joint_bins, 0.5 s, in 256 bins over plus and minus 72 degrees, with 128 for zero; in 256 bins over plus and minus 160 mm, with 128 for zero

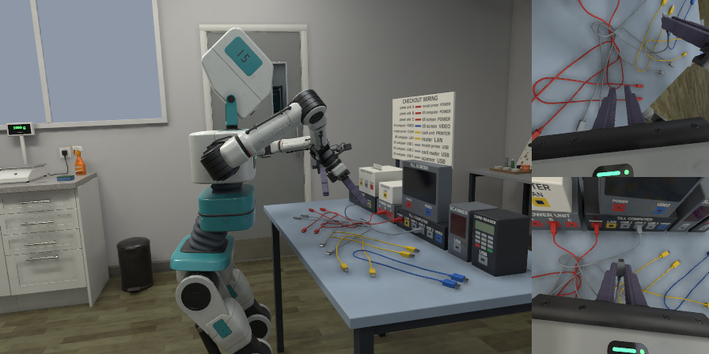R joints 121 -2 -121 95 -97 68 99, 539 10 130, 58 -13 -80, -6 -99 12, 16. L joints 77 68 -71 106 -65 77 27, 434 214 130, 1 -57 -82, -15 -81 56, 18. Torso joints 323. Base. Camera 192 -1325 444, -1 99 -15, 100 0 -5

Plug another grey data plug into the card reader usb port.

128 128 128 128 128 128 128 0 143 133 124 145 105 151 141 35 129 128 128 128
